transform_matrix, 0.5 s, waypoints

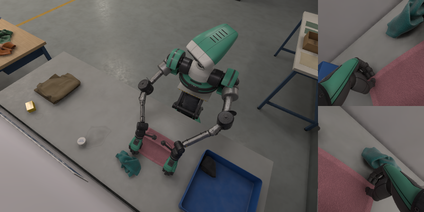R 679 -146 18, -9 1 -100, 100 -1 -9, 17, tips 16 32 124, 21 63 125, 4 65 125, -13 62 122, -27 64 109. L 684 88 14, -9 0 -100, -100 2 9, 7, tips 16 -40 121, 21 -61 124, 4 -63 124, -12 -62 122, -27 -64 109. Base. Camera 987 130 1161, -52 -24 -82, -49 87 5
right matrix: 0.010 0.996 -0.086 0.679 1.000 -0.009 0.009 -0.146 0.008 -0.086 -0.996 0.018; gripper: 0.017; thumb: 0.016 0.032 0.124; index: 0.021 0.063 0.125; middle: 0.004 0.065 0.125; ring: -0.013 0.062 0.122; little: -0.027 0.064 0.109
left matrix: -0.016 -0.996 -0.086 0.684 -1.000 0.017 -0.004 0.088 0.005 0.086 -0.996 0.014; gripper: 0.007; thumb: 0.016 -0.040 0.121; index: 0.021 -0.061 0.124; middle: 0.004 -0.063 0.124; ring: -0.012 -0.062 0.122; little: -0.027 -0.064 0.109
base: 0.000 0.000 0.000

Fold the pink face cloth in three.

right matrix: 0.010 0.996 -0.087 0.675 1.000 -0.009 0.009 -0.146 0.008 -0.087 -0.996 0.018; gripper: 0.010; thumb: 0.015 0.035 0.124; index: 0.021 0.058 0.125; middle: 0.004 0.060 0.125; ring: -0.013 0.057 0.122; little: -0.027 0.059 0.109
left matrix: -0.017 -0.996 -0.087 0.678 -1.000 0.017 -0.003 0.087 0.005 0.087 -0.996 0.014; gripper: 0.000; thumb: 0.016 -0.045 0.121; index: 0.021 -0.057 0.123; middle: 0.004 -0.059 0.124; ring: -0.012 -0.058 0.122; little: -0.027 -0.059 0.109
